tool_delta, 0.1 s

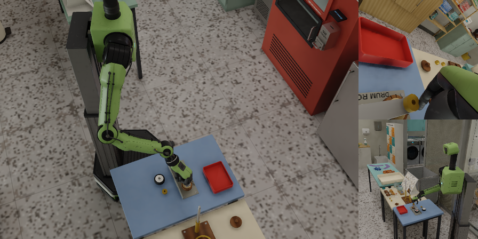R 23 1799 872, -10 97 -22, 92 0 -40, 18, tips 14 24 124, 14 71 125, 6 44 74, -10 40 66. Base. Camera 1882, 0 82 57, 100 0 0

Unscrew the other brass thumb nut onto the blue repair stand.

R513512498500501500499t501502500i500499500m500500499r500500500 B500500500
